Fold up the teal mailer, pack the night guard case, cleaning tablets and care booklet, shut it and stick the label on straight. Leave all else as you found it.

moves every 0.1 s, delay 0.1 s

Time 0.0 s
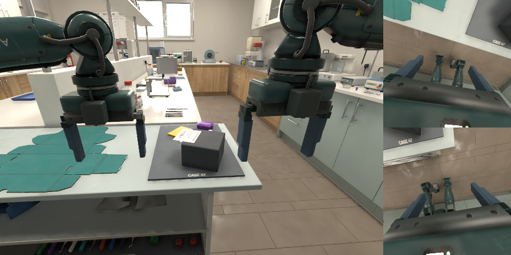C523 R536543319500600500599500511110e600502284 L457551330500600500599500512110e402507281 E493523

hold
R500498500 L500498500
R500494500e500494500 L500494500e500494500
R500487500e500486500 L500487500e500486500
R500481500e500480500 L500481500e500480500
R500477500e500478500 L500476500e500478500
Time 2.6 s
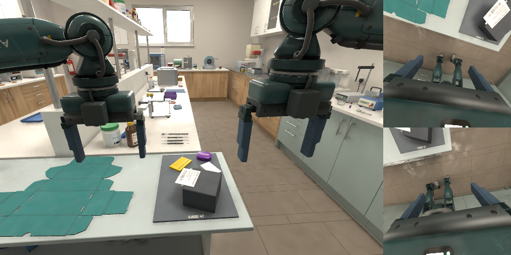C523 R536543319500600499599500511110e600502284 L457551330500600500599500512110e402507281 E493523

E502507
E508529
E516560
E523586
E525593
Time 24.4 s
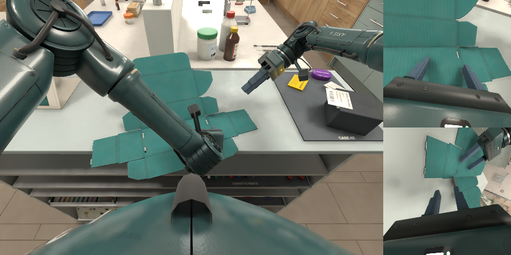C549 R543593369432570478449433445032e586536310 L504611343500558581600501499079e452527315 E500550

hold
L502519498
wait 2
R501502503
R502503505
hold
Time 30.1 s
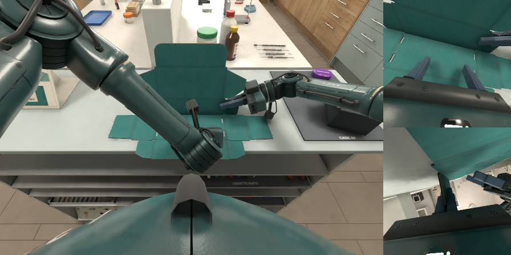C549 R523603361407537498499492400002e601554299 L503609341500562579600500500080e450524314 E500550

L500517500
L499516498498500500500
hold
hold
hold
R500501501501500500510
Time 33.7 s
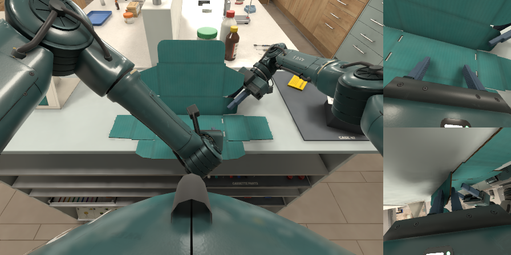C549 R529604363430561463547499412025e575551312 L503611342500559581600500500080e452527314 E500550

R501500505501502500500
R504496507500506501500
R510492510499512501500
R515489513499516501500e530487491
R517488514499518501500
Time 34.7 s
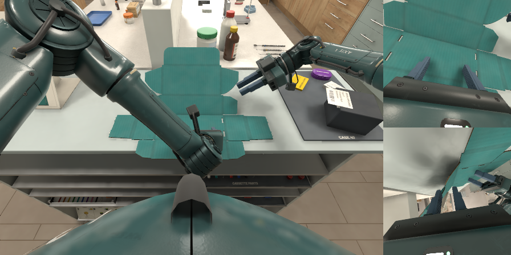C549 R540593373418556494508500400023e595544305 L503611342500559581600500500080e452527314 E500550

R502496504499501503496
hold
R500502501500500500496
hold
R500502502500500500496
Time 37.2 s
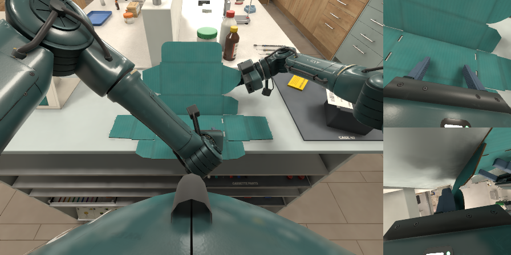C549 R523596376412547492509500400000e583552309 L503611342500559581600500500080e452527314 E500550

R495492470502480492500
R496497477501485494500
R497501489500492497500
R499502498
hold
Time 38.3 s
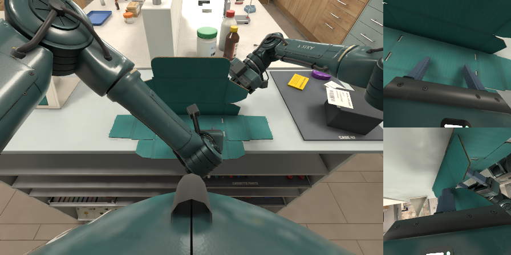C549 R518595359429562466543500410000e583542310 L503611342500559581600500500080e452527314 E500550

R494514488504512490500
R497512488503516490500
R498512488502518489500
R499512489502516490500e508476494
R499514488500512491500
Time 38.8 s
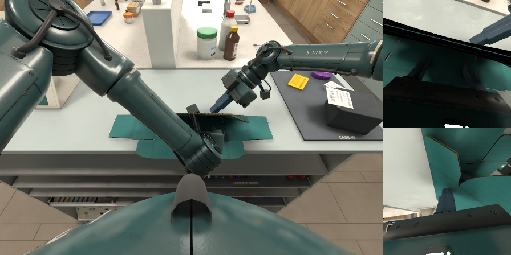C549 R516601352437576486521500402000e594533305 L503611342500559581600500500080e452527314 E500550

R498518487499508493500
R498521486498505495500
R499525486
R499528486
R499528487
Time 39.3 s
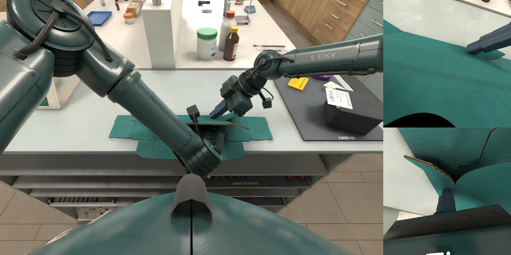C549 R516605350443582501505504400000e595526304 L503611342500558581600500500080e452527315 E500550

hold
hold
hold
hold
hold
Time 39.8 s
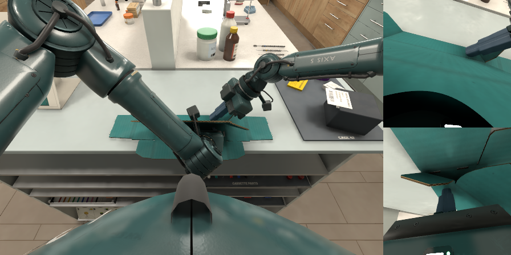C549 R516606350443582500505504400000e595527304 L503611342500558581600500500080e452527315 E500550

hold
hold
hold
hold
hold
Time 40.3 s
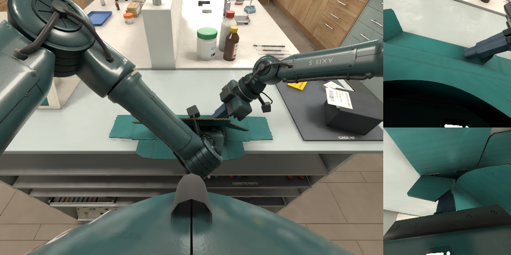C549 R516607349443582499506503400000e595527305 L503611342500558581600500500080e452527315 E500550

hold
hold
hold
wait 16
R499515493
R499506496496497499500
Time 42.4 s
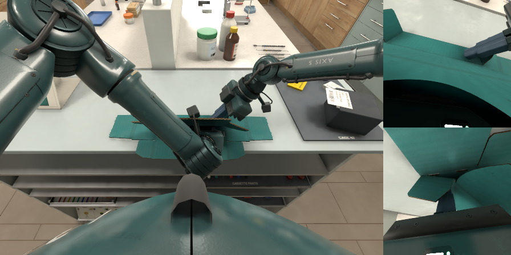C549 R516607349443582499506503400000e594527305 L503611342500558581600500500080e452527315 E500550

R499496499496494501500
R499489505496489505500
R500486510496486509500
R501489512497486510500
R501493512497487510500
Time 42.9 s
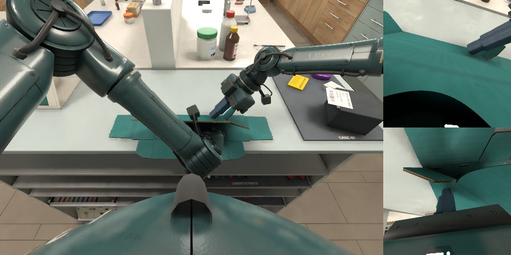C549 R516603350439578488519500402000e594532305 L503611342500558581600500500080e452527314 E500550

R501495511497488509500
R502495511497488508500
R505492513496490509500
R508490516495494510500
R511488521496502510500
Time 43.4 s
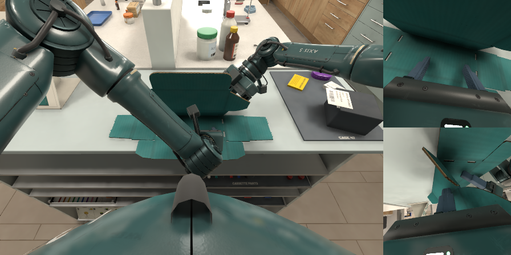C549 R517597356430564468541499409000e585542310 L503611342500559581600500500080e452527314 E500550

R512488524497510509500
R512493528497517507500
R511499528498519505500
R507501518499512503500
R503501507
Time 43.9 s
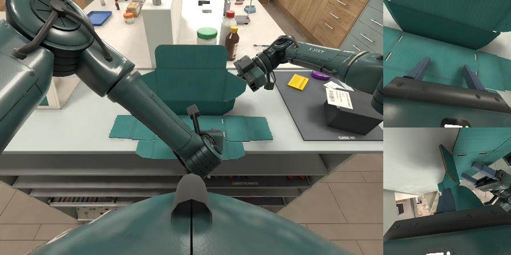C549 R523593368417553483520500402000e588546308 L503611342500559581600500500080e452527314 E500550

R500502503500501500500
hold
hold
hold
R500502501
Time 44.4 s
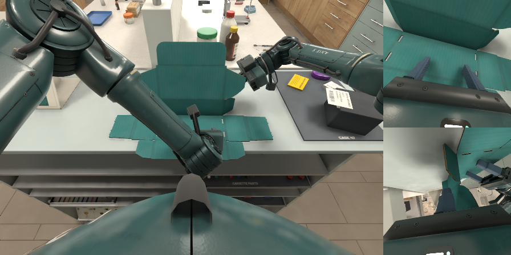C549 R523593369416553484519500402000e588546308 L503611342500559581600500500080e452527314 E500550

R511498502499500500540e503496499
R530492505499500500540e506492498
R544486505500500500540 L498508498
R548485501500500500535 L498494498
R544486490 L496484496495497496497
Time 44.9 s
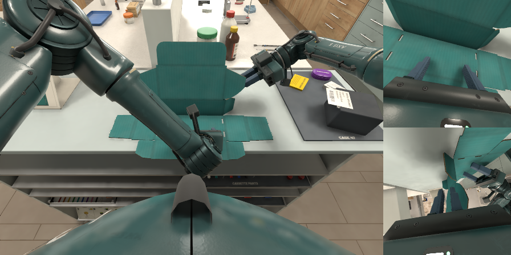C549 R537588370417553484519500402020e591543307 L503611341500561580600500500080e451526314 E500550

R535487474500500499500 L493480491495492489500
R522491462500501496500 L491485485493489485497
R507498457501503492500 L491489486493488483500
R494504457501504489500 L491492487493487482497
R481511461501504487500e521484475 L490493487492486481500
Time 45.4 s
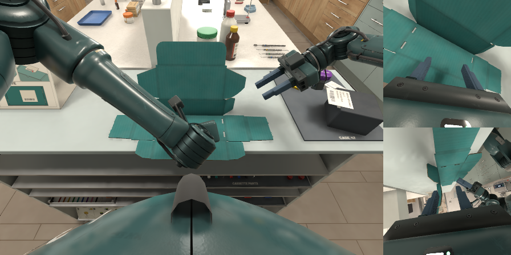C549 R549584353420559487515499401042e611537292 L499603335502569573596478517071e440522314 E500550

R470518469501504487500e507484490 L490493487492486481497
R462524480501505487500 L490494486492486481500
R459526489501505487500 L489495486492486481500
R457527495501505487500 L489496486492485481500
R457526498501505487500 L489497486492485481500
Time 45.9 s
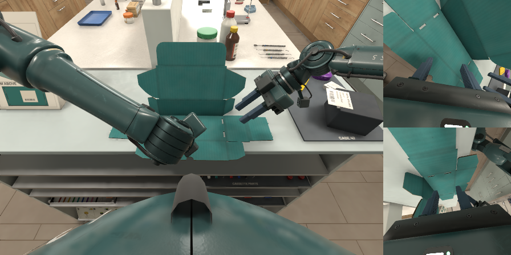C549 R531595341436577495506498400042e613529289 L494599328510577564575452546068e424526312 E500550

R458527498501505486500e457481532 L488499486492486481500
R460525498501505488500e453481530 L488501486492486481500
R465522498500503492500e460489523 L488502487492486481500
R476516499500502497500e472497515 L488503487492486481500
R489508500e486500507 L489506488492486481500
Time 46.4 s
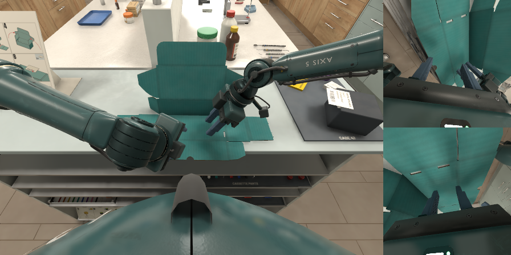C549 R511608341453588500498499400042e592522304 L487599320522580556540440569068e407533307 E500550

R497502500e496500502 L490510489492486481500
Re501501500 L491513492492486481500
L492513495493488484500
L496508498496493491500
hold
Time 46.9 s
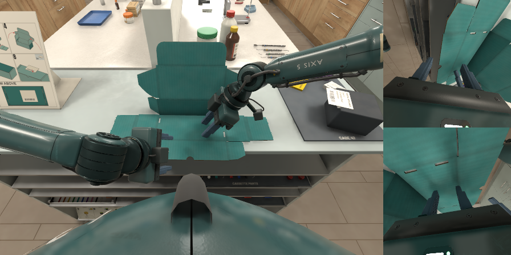C549 R509609341453588501497499400042e589522306 L482604316534578552502444583068e392545297 E500550

hold
hold
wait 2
R500499499
R499499498
hold
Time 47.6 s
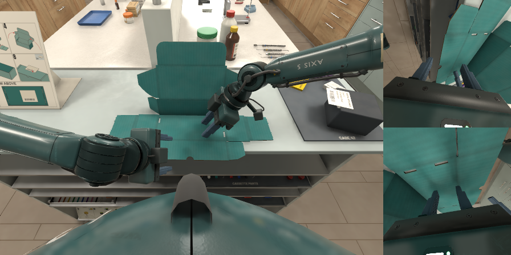C549 R509609341453588501497499400042e589521306 L482604316535578552501444583068e391546296 E500550

hold
hold
R496505501 L499507507
R493511502 L498515514
R494515502 L498519518
R498515501 L499519517
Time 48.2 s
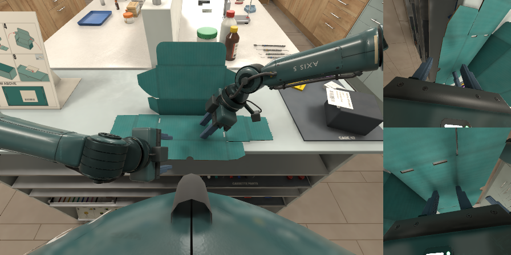C549 R507612341453588501498499400041e587523307 L482608320535578552501444583068e390548296 E500550

R500513499 L500518516501501499500e501505500
L500517517501501499497
L500509514500500500500
L500501508499500500494
L500493503500500500494
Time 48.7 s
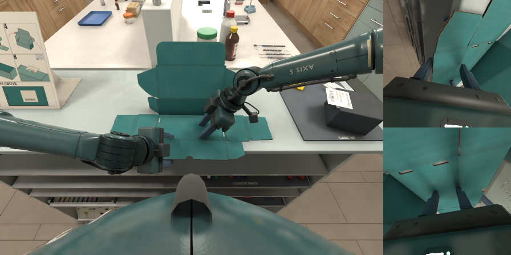C549 R507612342452588501497500400041e587524308 L482616327535577553502443582065e391550297 E500550

L499488501500500500494
L500485501500500500494
L500484502500500500494
L500484504500500500494
L500486507500500500494
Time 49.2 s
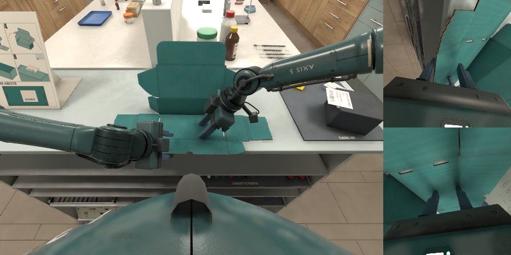C549 R507612342452588502497500400041e587524308 L482609327536578552502443582048e390545297 E500550

L500487509500500500494
L500488510500499500494
L500493508500499499494
L500499503500500499494
L500503501499500500494
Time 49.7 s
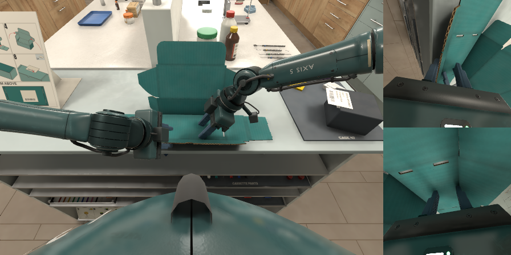C549 R507612342452588502497500400041e587524308 L482604330535578552502444583037e390543297 E500550

L500504500499500500494
L500504500499500500494
L499503500499500500494
L499502501500499500494
L499501502500499500494
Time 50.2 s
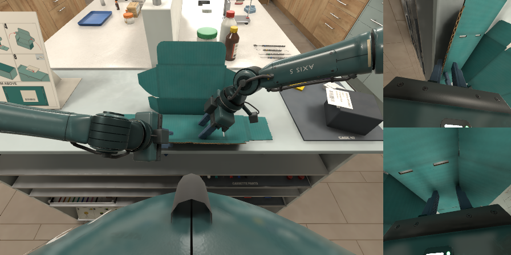C549 R507612342452588502497500400041e587524308 L482606328536578551502445583021e390544297 E500550

L500501502500500500494
L500500503500500500494
L500500503500500500495
L499500504500499500496
Le501497501
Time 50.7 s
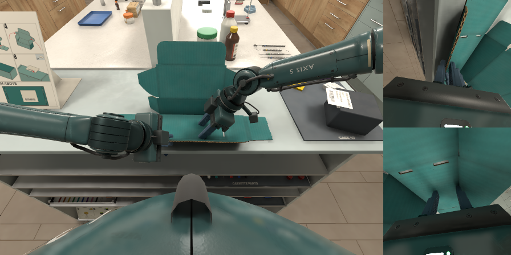C549 R507612342452588502497500400041e587524308 L482606328536578551502445583007e390544297 E500550

L499501503500500500497
hold
hold
hold
hold
R515496499499499498500
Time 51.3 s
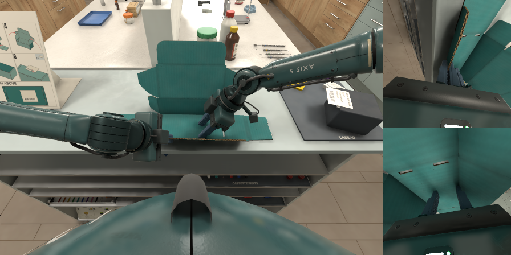C549 R507611342452588502497500400041e587524308 L482605329536578552502444583003e390543297 E500550

R530480499499499497500
R540467499500499498500
R543466496500499498500e538490473 L500502500497499500500
R546472492500499498500e540495469 L500501502491499500500
R547479487e539498466 L501500503484499501500
